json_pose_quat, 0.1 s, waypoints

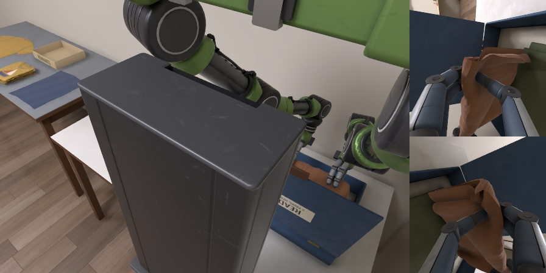R 470 -155 204, -90 -1 -44, -43 22 87, 3, tips 0 9 139, 12 29 146, -12 29 146. L 468 17 204, -86 0 -52, 52 0 -86, 3, tips 0 3 143, 12 -19 147, -12 -16 147. Base. Camera -279 -149 965, 59 45 -67, 62 -79 2
{"right": {"position": [0.470, -0.155, 0.204], "rotation": [0.416, 0.530, -0.663, -0.327], "gripper": 0.003, "thumb": [0.000, 0.009, 0.139], "index": [0.012, 0.029, 0.146], "middle": [-0.012, 0.029, 0.146]}, "left": {"position": [0.468, 0.017, 0.204], "rotation": [0.347, -0.615, -0.618, 0.347], "gripper": 0.003, "thumb": [0.000, 0.003, 0.143], "index": [0.012, -0.019, 0.147], "middle": [-0.012, -0.016, 0.147]}, "base": [0.000, 0.000, 0.000]}

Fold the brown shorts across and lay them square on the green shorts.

{"right": {"position": [0.479, -0.156, 0.201], "rotation": [0.424, 0.526, -0.658, -0.333], "gripper": 0.000, "thumb": [0.000, 0.019, 0.133], "index": [0.012, 0.013, 0.142], "middle": [-0.012, 0.014, 0.141]}, "left": {"position": [0.477, 0.017, 0.201], "rotation": [0.349, -0.613, -0.617, 0.349], "gripper": 0.000, "thumb": [0.000, -0.015, 0.132], "index": [0.012, 0.000, 0.139], "middle": [-0.012, 0.003, 0.139]}, "base": [0.001, 0.000, 0.000]}
